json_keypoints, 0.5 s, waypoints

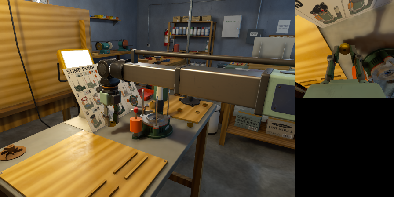R 887 -75 48, 0 0 -100, -26 -97 0, 31. Base. Camera 372 487 406, 49 -81 -32, -86 -52 2
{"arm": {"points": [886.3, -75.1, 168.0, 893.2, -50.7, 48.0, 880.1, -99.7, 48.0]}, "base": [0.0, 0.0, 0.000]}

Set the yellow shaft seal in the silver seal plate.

{"arm": {"points": [845.6, -110.7, 307.4, 850.4, -93.4, 187.4, 841.2, -128.1, 187.4]}}
